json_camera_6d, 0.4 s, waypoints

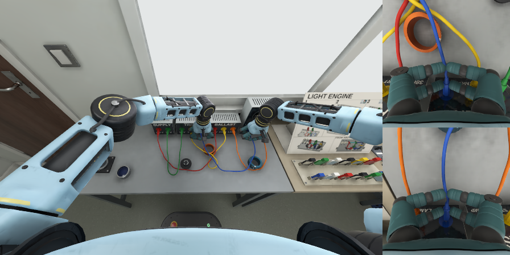R 307 55 668, 0 58 82, -100 1 -1, 0, tips 18 -8 109, 19 9 109, -19 12 108, -19 -11 108. L 52 54 673, 0 61 79, -100 3 -2, 0, tips 19 7 106, 19 -7 106, -19 -10 107, -19 12 107. Base. Head 0 52. Camera 594, 0 -62 -79
{"right": {"position": [0.307, 0.055, 0.668], "rotation": [0.016, 0.818, -0.575, -1.000, 0.011, -0.013], "gripper": 0.000, "thumb": [0.018, -0.008, 0.109], "index": [0.019, 0.009, 0.109], "middle": [-0.019, 0.012, 0.108], "ring": [-0.019, -0.011, 0.108]}, "left": {"position": [0.052, 0.054, 0.673], "rotation": [0.031, 0.791, -0.610, -0.999, 0.028, -0.015], "gripper": 0.000, "thumb": [0.019, 0.007, 0.106], "index": [0.019, -0.007, 0.106], "middle": [-0.019, -0.010, 0.107], "ring": [-0.019, 0.012, 0.107]}, "base": [0.000, 0.000, 0.000], "head": [-0.002, 0.906]}

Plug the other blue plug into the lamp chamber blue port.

{"right": {"position": [0.307, 0.052, 0.672], "rotation": [0.016, 0.816, -0.578, -1.000, 0.010, -0.013], "gripper": 0.000, "thumb": [0.018, -0.005, 0.107], "index": [0.019, 0.004, 0.106], "middle": [-0.019, 0.009, 0.107], "ring": [-0.019, -0.008, 0.107]}, "left": {"position": [0.052, 0.053, 0.674], "rotation": [0.031, 0.791, -0.612, -1.000, 0.027, -0.015], "gripper": 0.000, "thumb": [0.019, -0.005, 0.096], "index": [0.019, 0.011, 0.089], "middle": [-0.019, 0.009, 0.089], "ring": [-0.019, -0.008, 0.089]}, "base": [0.000, 0.000, 0.000], "head": [-0.004, 0.906]}
